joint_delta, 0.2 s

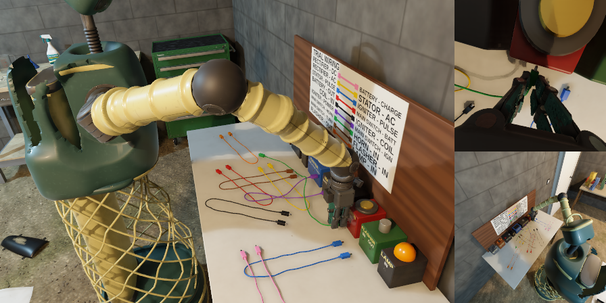R joints 122 44 20 92 -60 -47 21, 766 -465 61, 0 0 -100, 2 -100 0, 13. Torso joints 704. Base. Camera 355 -1246 850, 8 86 -51, 99 -14 -9

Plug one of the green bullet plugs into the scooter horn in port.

R495496504492504498497487 B500500500
